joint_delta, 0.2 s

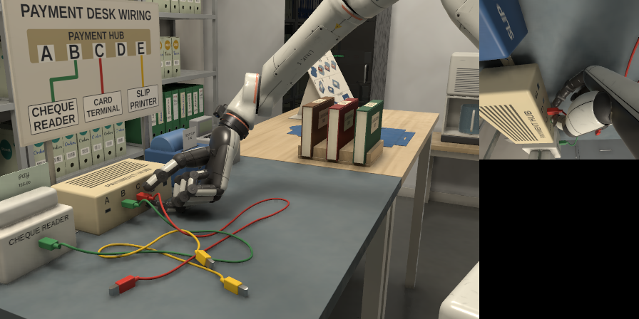R joints 2 39 92 40 65 65, 739 199 917, 41 90 -16, -27 -5 -96, 0, tips 19 59 175, 31 95 178, 9 64 89, -14 61 80, -30 60 72. Torso joints 490. Base. Camera 21 728 1223, 65 -71 -27, -74 -68 0

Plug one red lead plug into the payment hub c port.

R513489518499507482502t500500500i496506501m500500500r500500499l501500500 B500500500
